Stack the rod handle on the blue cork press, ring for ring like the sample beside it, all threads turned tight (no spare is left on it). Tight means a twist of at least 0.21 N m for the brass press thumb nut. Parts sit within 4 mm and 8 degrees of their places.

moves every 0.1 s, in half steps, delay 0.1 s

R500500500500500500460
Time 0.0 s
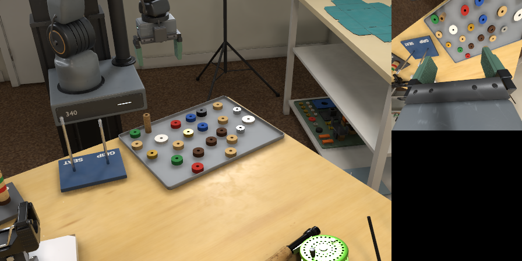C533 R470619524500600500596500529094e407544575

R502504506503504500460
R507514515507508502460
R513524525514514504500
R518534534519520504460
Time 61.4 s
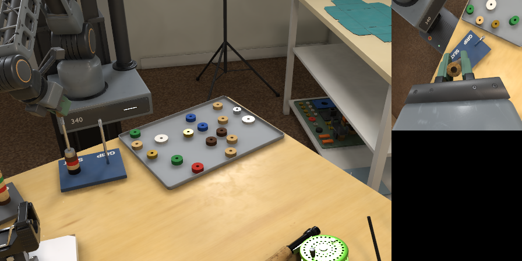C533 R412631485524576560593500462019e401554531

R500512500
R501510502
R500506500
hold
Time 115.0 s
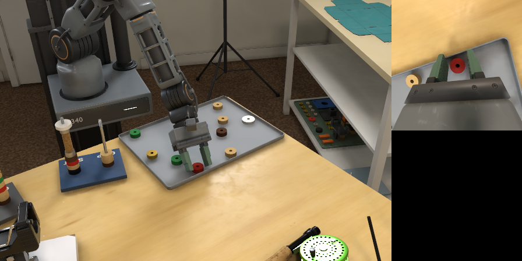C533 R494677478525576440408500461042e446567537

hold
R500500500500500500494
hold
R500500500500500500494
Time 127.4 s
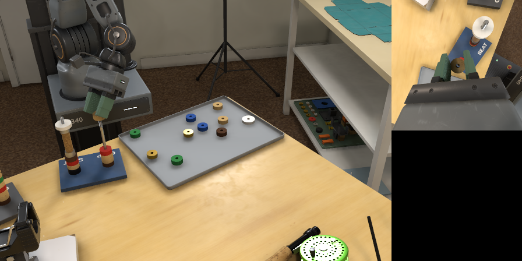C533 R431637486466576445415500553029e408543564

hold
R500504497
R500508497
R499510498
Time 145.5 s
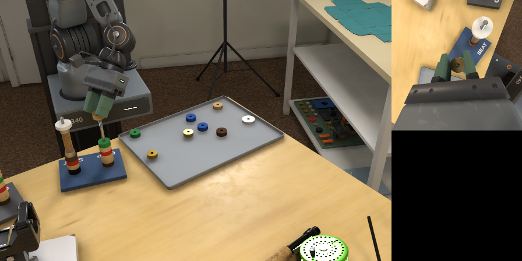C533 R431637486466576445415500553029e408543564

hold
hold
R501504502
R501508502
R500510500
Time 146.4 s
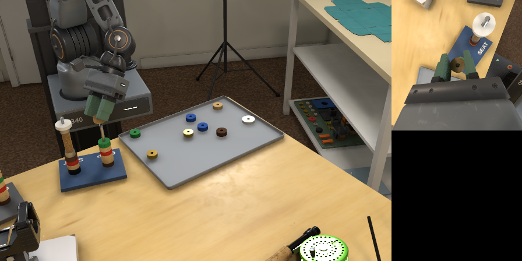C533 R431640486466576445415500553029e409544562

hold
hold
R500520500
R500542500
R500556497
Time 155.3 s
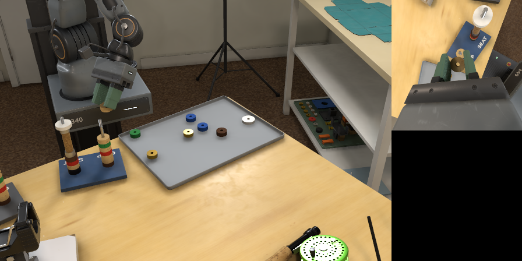C533 R434634489466577446415500553029e407543566

R492516488
hold
hold
R500500500
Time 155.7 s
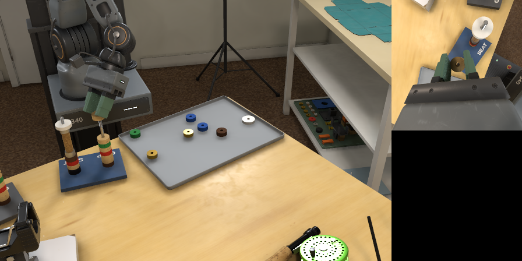C533 R431637486466576445415500553029e408543564

R500502500
R501504502
R503506503
R501508502
R500510500
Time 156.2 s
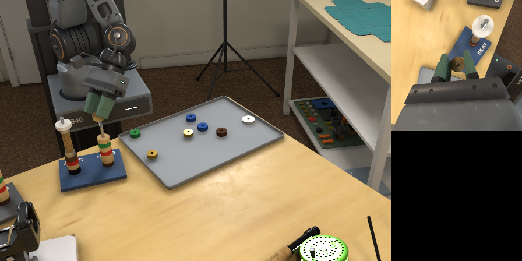C533 R431638486466576445415500553029e408543563

R500510500
R500510500
hold
R500502500
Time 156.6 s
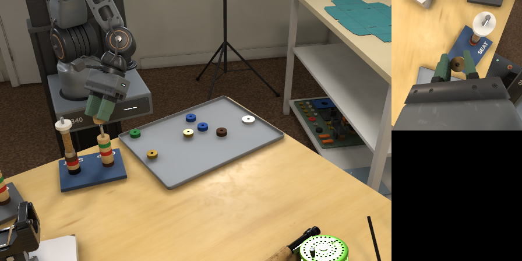C533 R431640486466576445415500553029e410544562

hold
hold
R500516500
R500534500
R500544497
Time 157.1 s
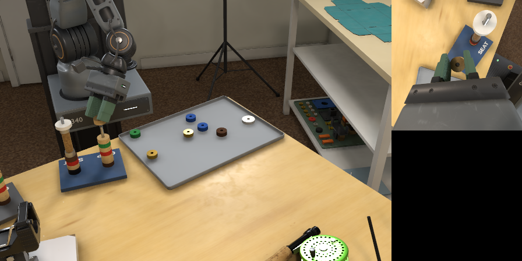C533 R431641486466576445415500553029e410544561

R500542500
R500534500
R500524500500500500513
R500512500
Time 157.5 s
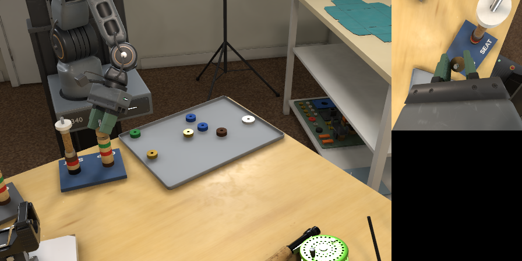C533 R431650486466576445415500553029e415546555

hold
R500500500
hold
hold
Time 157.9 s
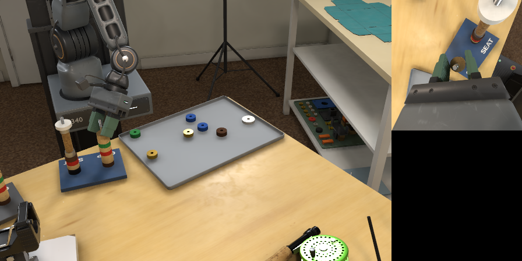C533 R431652486465576445415500553039e416546554

hold
hold
R500476500
R503452503
R520434512
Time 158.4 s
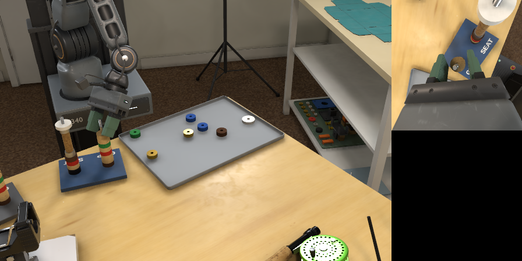C533 R431650486465576445415500553042e415546555

R545436519
R570468530
R588508539
R597528541
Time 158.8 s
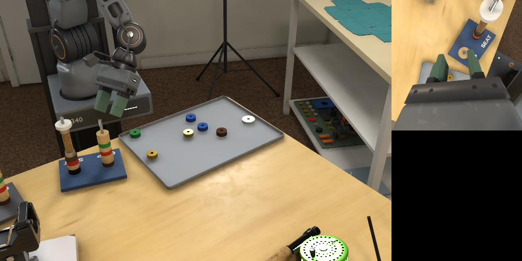C533 R440638490466576445415500553042e412544562

R599532542
R596534542
R596536542
R596534542
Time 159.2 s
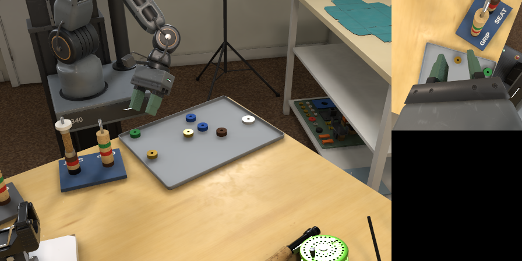C533 R461645499465576445415500553042e425548558

R597534541
R597534541
R597534544
R597534544
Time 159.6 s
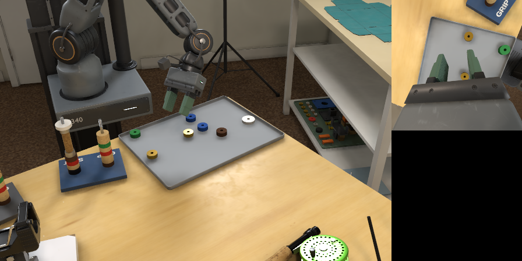C533 R482652508465576445416500554042e441555558

R596534542
R590536539
R581540534
R552542521
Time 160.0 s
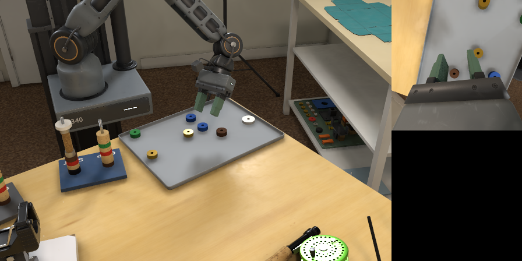C533 R502659518465576445416500554042e456566560

R523540509
R507526502
hold
hold
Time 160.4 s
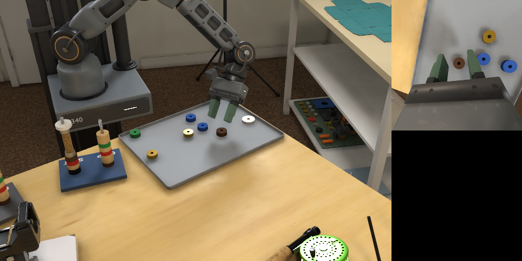C533 R510667521465576445416500554042e463574561

hold
hold
R499522498
R500544497
R500550497
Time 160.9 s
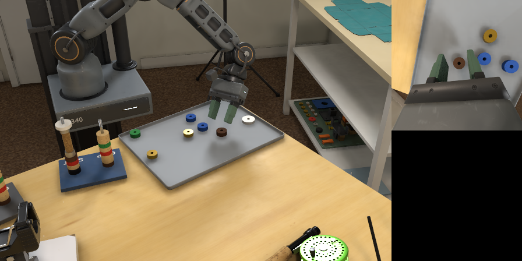C533 R510668521465576445415500553042e464575561

R500538500
R500522500
hold
hold
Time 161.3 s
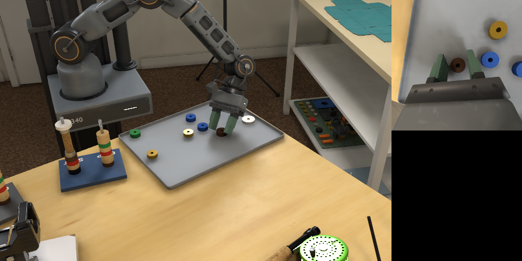C533 R510677520465576445416500554042e467580560

R500498500502500499494
hold
hold
hold
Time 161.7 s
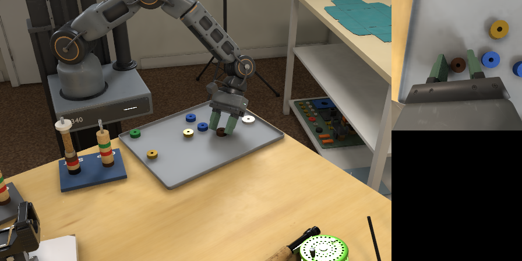C533 R510677520466576446415500553042e467580560

R498500501500500500494
hold
R500500500500500500494
hold
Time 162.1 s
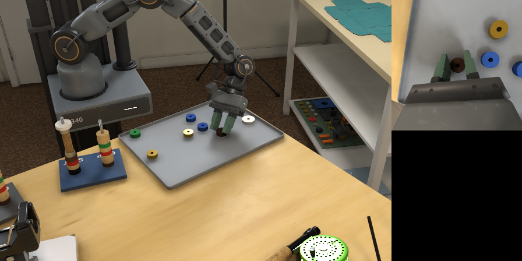C533 R510677521466577446415500553030e466580560

R499500498500500500494
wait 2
R500500500
hold
R500496500
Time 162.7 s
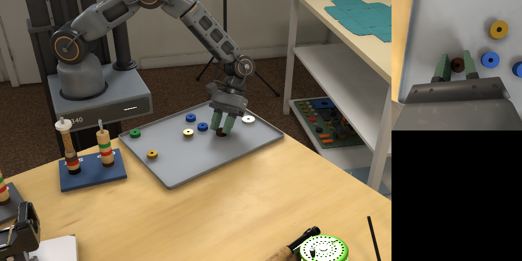C533 R510677520466577446415500553029e466580560

R496478498
R485456494
R462440483
R440434472
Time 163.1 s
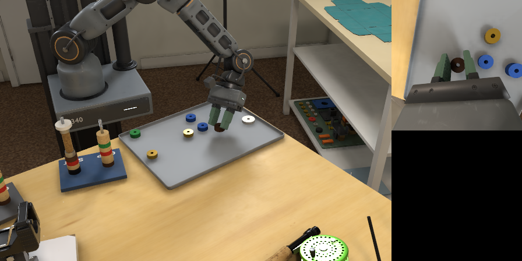C533 R507670519466577445415500553029e464576560

R425434467
R418438465498500501500
R417440463
R415438462
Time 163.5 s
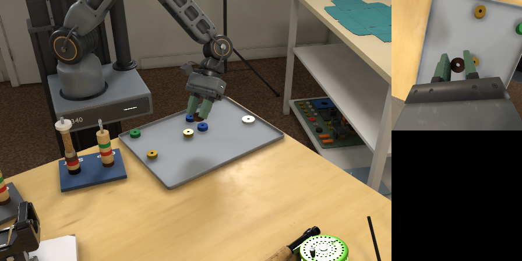C533 R491656512466576445415500553029e450562558

R415438462
R417440463
R417442463
R412444461
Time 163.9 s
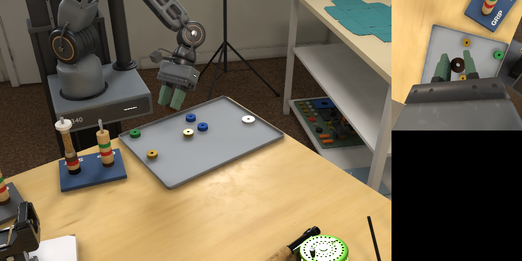C533 R473643504466577445415500553029e433551559

R408454460
R407464458
R404478455
R402488455
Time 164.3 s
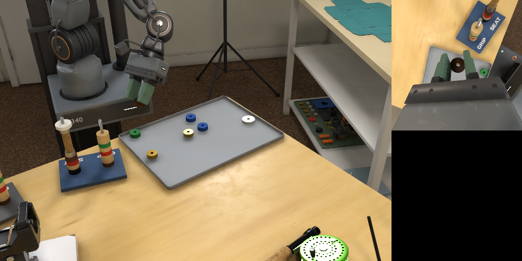C533 R453634496466576445415500553029e417545562

R403496456
R412504461
R439516471
R467524483
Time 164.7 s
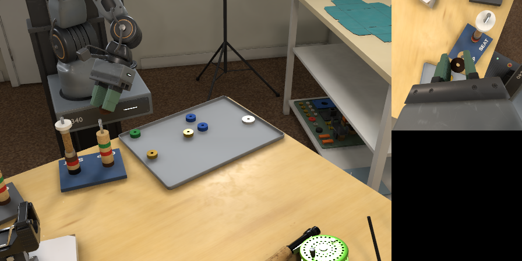C533 R433634487466577445415500553029e408543565

R489518493
R496506498
hold
hold
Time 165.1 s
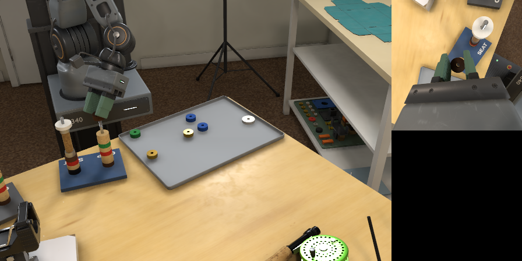C533 R431637486466576445415500553029e408543564

hold
R501504502
R501506502
R500508500
R500510500
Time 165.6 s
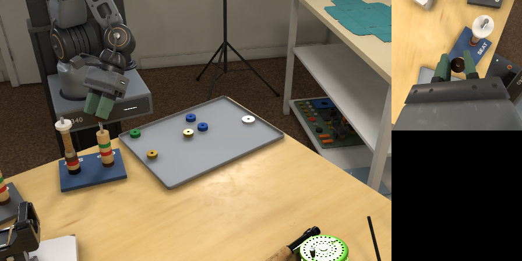C533 R431638486466576445415500553029e408543563

R500510500
R500510500
hold
hold
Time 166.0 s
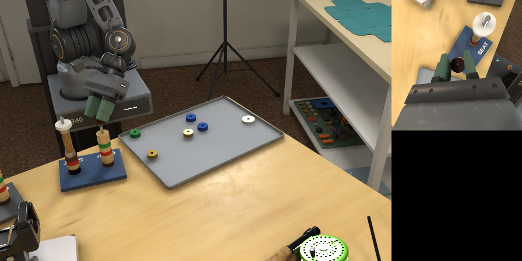C533 R431640486466576445415500553029e409544562

hold
R502520499
R502540499
R502542499
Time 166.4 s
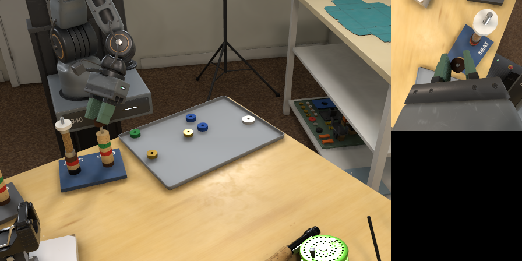C533 R431643486466576445415500553029e410544561

R498530501500500500513
R498516501
hold
R500500500
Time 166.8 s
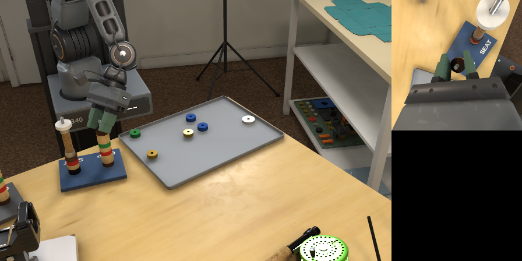C533 R431649486466576445415500553029e414545556

hold
hold
hold
hold
hold
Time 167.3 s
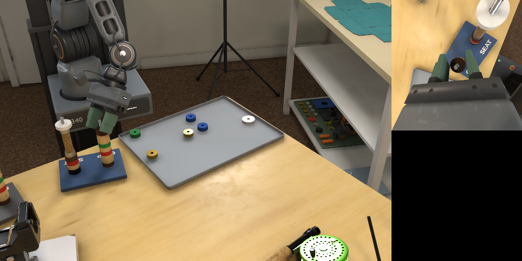C533 R431649486466576445415500553041e414545556

hold
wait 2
R501478502
R507454505500500500509
R530446517
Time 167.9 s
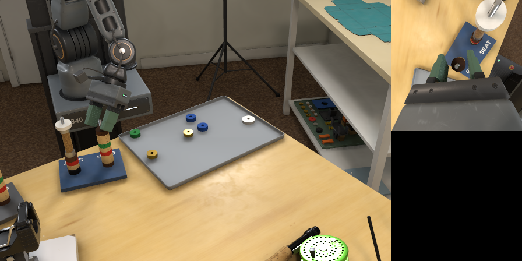C533 R431645486466576445415500553042e413545558

R559454529
R580480539
R590508544
R594524546
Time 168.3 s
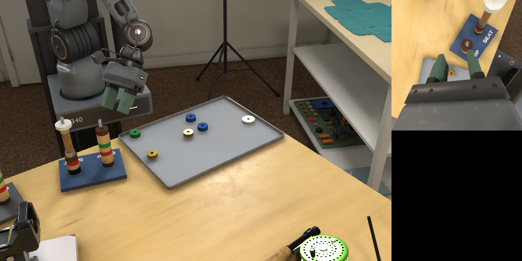C533 R444638493466576445415500553042e412544563

R595528548
R595528548
R595526548
R595526548
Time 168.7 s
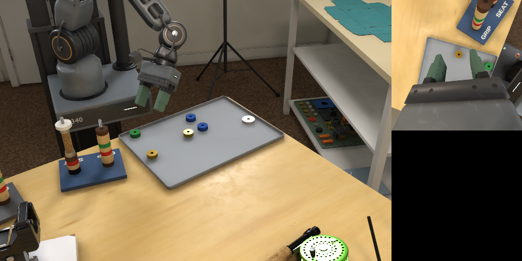C533 R465644503465576445415500553051e425547560

R595526548
R595528548
R595528548
R595528548
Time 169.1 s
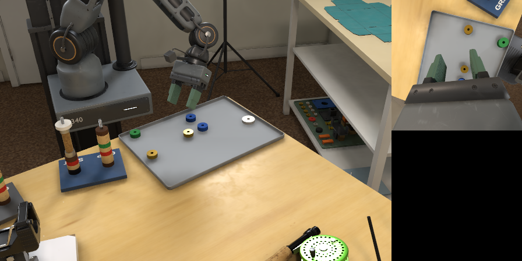C533 R486649514465576445415500553051e440554560

R594526546
R594526546
R595526548
R595526548
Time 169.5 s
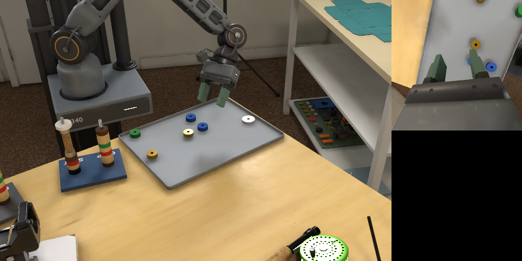C533 R506654524465576445416500553051e454564563

R594526546
R589530543
R580534539
R553538526
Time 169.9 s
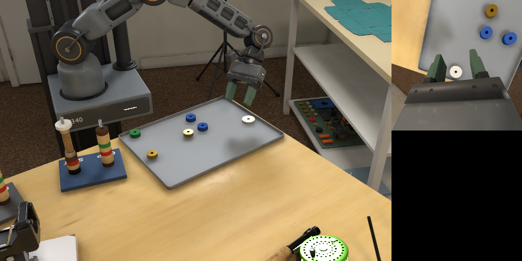C533 R526660534465576445416500554051e467580567

R525538511
R507526499
R502510499
hold
